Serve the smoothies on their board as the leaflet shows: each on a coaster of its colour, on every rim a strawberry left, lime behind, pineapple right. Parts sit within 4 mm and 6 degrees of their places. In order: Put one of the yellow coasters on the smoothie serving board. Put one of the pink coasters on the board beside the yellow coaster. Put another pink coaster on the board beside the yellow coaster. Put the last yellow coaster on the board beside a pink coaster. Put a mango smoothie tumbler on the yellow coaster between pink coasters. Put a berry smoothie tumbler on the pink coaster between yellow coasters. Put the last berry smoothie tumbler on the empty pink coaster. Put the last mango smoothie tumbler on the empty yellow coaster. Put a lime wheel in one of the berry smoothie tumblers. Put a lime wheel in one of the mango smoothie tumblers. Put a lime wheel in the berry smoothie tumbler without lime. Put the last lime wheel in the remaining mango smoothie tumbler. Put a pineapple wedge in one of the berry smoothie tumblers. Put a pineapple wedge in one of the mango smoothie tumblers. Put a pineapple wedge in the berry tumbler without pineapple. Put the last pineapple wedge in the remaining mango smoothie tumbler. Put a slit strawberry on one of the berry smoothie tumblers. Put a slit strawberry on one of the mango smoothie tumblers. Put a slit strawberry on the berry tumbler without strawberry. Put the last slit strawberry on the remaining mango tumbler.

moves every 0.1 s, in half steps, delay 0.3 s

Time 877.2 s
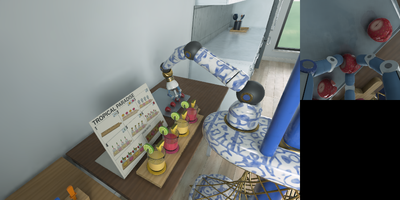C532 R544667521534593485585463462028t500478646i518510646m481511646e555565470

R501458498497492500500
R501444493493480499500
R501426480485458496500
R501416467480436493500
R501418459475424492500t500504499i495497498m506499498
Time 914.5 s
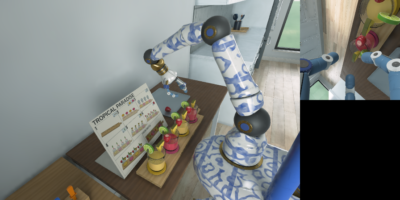C532 R539615454560580501454534582046t500469647i527516646m474515647e555532405

R497528547545582506500
R494530547546582505500
R490536546544582503500
R486540548544582503500
R480548549543582502500
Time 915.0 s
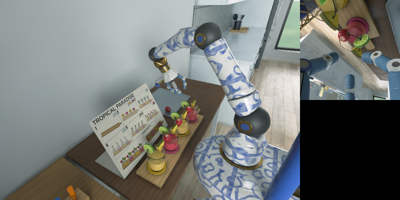C532 R539622466552585492524495597046t500469647i527516646m474515647e550539412

R476554547541584501500
R469562547541584501500
R463570547540582502500
R459580546538580501500
R458584540534574500500e476578535
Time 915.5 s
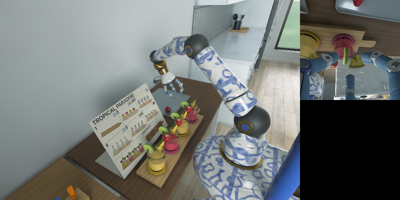C532 R533634479544589488582466546046t500469647i527516646m474516647e542552421

R466574528526556501500
R479556516519538503500
R492530506512518502500
R497510500504506501500
hold
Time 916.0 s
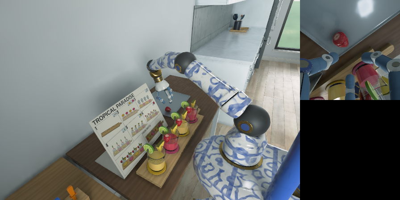C532 R523653489537592488590462479046t500469647i527516646m474516647e536570428

hold
R498518506499518502500
R495538512499534502500
R498548512500532500500
R503544503500522500500
